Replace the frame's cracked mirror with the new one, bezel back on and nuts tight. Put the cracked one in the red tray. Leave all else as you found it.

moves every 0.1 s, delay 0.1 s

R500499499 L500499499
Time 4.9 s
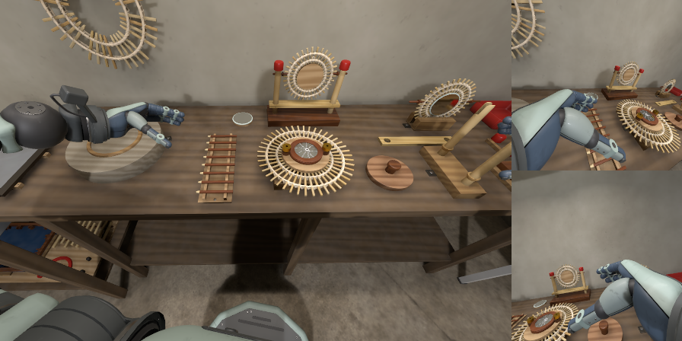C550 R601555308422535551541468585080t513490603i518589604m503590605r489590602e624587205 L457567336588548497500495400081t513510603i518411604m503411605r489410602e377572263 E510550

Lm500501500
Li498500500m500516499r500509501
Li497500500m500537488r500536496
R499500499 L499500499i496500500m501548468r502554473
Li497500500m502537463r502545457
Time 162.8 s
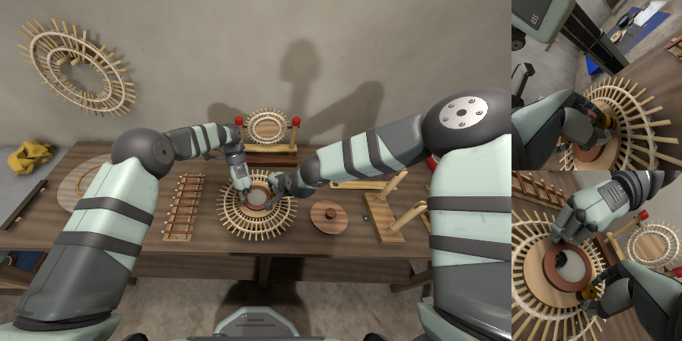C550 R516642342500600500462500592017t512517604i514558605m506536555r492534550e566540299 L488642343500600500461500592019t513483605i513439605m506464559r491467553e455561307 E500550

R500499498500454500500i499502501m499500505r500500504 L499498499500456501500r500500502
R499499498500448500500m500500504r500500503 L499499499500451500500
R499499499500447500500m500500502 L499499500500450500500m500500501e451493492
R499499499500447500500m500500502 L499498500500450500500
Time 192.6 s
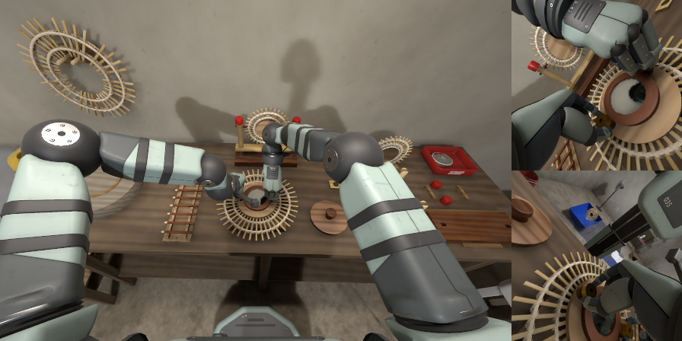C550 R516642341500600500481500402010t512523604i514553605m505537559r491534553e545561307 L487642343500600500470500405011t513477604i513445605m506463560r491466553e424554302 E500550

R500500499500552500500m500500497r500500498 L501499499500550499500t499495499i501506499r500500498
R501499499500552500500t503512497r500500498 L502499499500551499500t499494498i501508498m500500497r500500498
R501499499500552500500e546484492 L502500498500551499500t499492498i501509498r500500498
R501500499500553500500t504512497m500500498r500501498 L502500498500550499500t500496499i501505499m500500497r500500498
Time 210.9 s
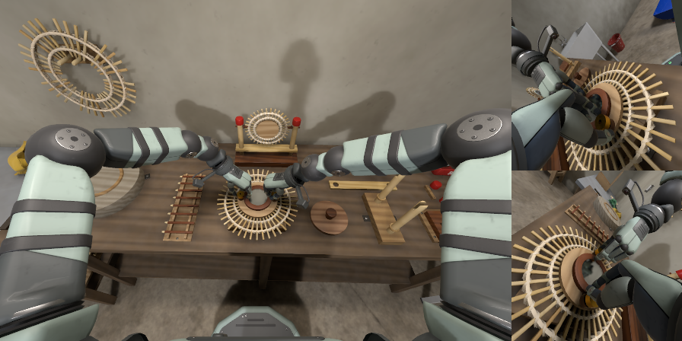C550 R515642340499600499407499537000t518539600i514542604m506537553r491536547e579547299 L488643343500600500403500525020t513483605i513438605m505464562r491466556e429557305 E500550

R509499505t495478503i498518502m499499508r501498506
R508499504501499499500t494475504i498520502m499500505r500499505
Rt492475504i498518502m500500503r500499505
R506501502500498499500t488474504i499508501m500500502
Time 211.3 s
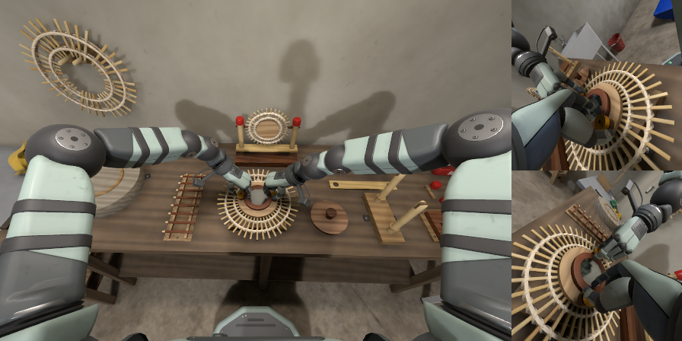C550 R515642341499600500407499536003t521533600i513560606m505537559r492534553e579547299 L489642344500600500403500525020t513483605i513438605m505464562r491466556e429557305 E500550

R507502502t486472503i499501500m500500502
Rt484471502m500500503
Rt483470501
Rt481469501i500498500
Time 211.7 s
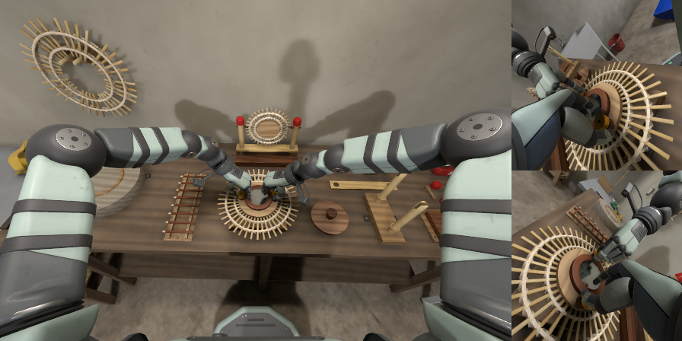C550 R515641341499600500406499534011t520527602i512564606m505536562r491534555e579546299 L489642344500600500403500525020t513483605i513438605m505464562r491466556e430557305 E500550

R506501501t490484499i501501500
Rt504504501i501503500
R498498497t508508501i500506500
Rt508508501 Lt500499500
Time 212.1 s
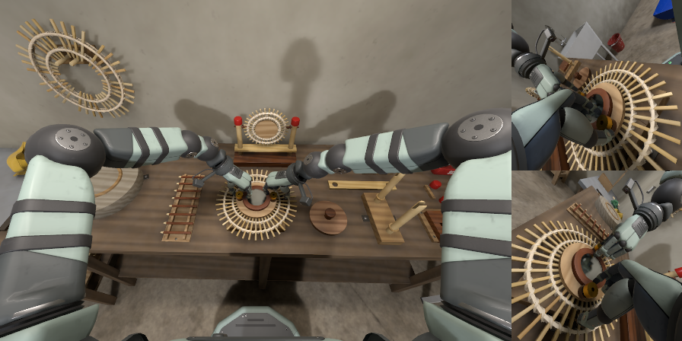C550 R516642341500600500406500534033t509506604i513566606m505536563r491534555e578546298 L488643343500600500403500525020t513483605i513438605m505464562r491466556e428557304 E500550

R499498499
Ri500500499
R501500499
Rt500501500
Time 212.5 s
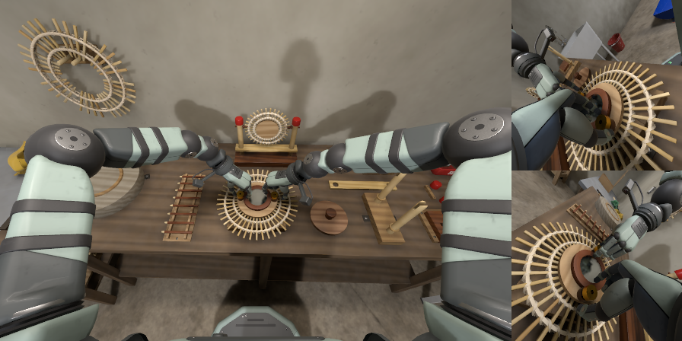C550 R516642342500600500406500534030t513509604i512568605m505536563r491534555e578546299 L488642343500600500403500525019t513483605i513438605m505464562r491466556e428557304 E500550

hold
R499500499
hold
Rt500501500i500499500
R500499500t500504500i500495500
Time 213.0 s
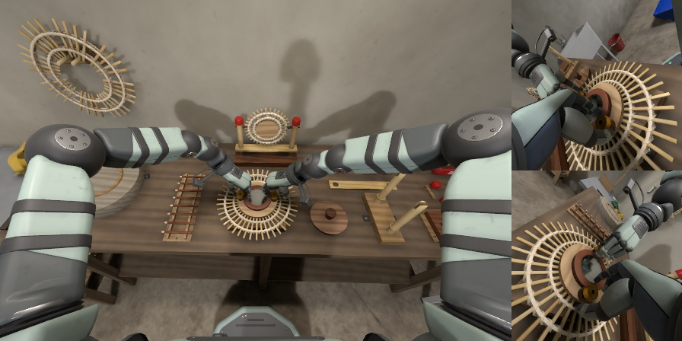C550 R516642341500600500406500534030t513510604i512568605m505536563r491534555e578547299 L488643343500600500403500525019t513483605i513438605m505464562r491466556e428557304 E500550

R499499501t500505500
Rt500505500i500495500
Rt500504500i500496500
Rt500504500i500496500
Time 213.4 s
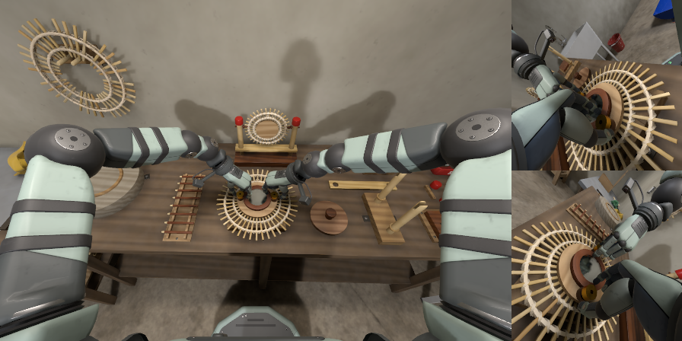C550 R516642342500600500406500534023t513514604i512563605m505536563r491534555e578547299 L488643343500600500403500525019t513483605i513438605m505464562r491466556e428557304 E500550

Rt500504500i500496500
Rt500504500i500496500
Rt500504500i500496500
Rt500504500i500496500
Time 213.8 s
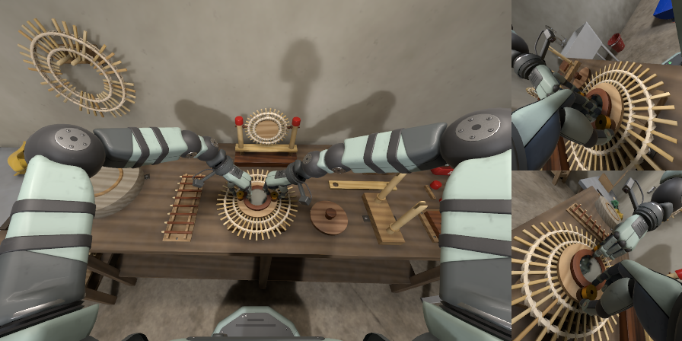C550 R516642342500600500406500534017t513518604i513559605m505536563r491534555e578547299 L488642343500600500403500525019t513483605i513438605m505464562r491466556e428557304 E500550

Rt500504500i500496500
Rt499504500i500496500
Rt499499500i500496500
Rt500502500i500499500
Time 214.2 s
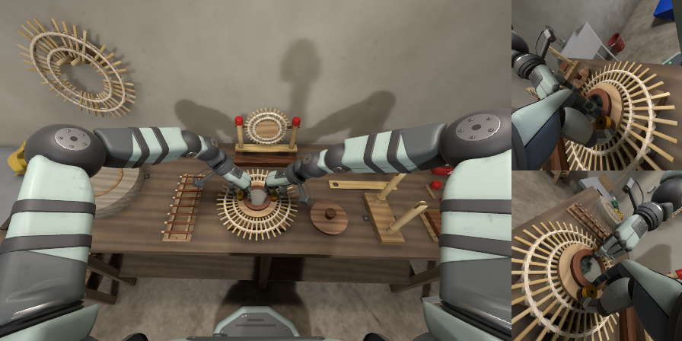C550 R516642342500600500406500534012t513521605i513555605m505536563r491534555e578547299 L488642343500600500403500525019t513483605i513438605m505464562r491466556e428557304 E500550

Rt501510497i501492497m500500498r500500499
Rt502518495i503485495m500500497r500500497
Rt502521493i503482493
R500499499500505500500m500500497
R500499499500512500500m500500497r500500498
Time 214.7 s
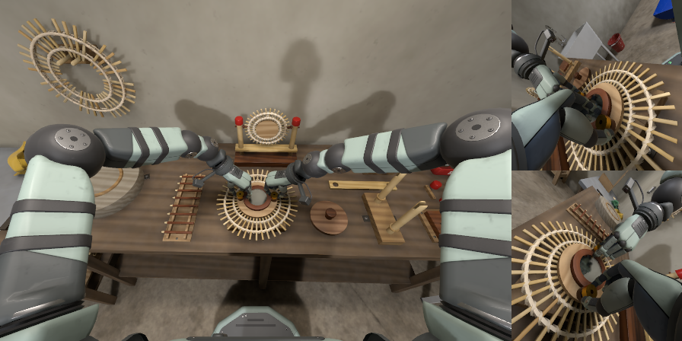C550 R516642342500600500406500535009t513523604i513553605m505537560r491534553e578547299 L488643343500600500403500525019t513483605i513438605m505464562r491466556e428557304 E500550

R500499499500516500500r500500498
R500499499500516500500m500500497r500500498
R500499500500517500500
R500499500501517500500t506520494m500500497r500501498
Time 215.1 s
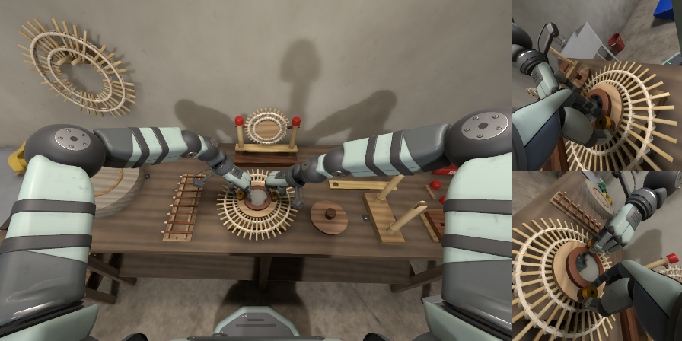C550 R516642342500600500418500557009t509523604i513553605m506537556r491534551e578545298 L488642343500600500403500525019t513483605i513438605m505464562r491466556e428557304 E500550

R501499500501513500500
R500499499500495500500t509520494m500500498r500501498
hold
Rt511520494m500501499r500501498
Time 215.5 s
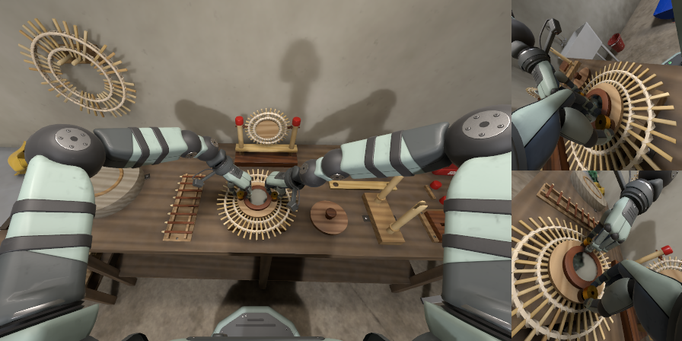C550 R516642342500600500419500559009t508523604i513553605m506537554r491535549e578545298 L488642343500600500403500525019t513483605i513438605m505464562r491466556e428557305 E500550

hold
hold
R500500499500500500500t506513497i502490497
R500500499500499499500t501502500i500498500r500500501
Rt500499500i500501500
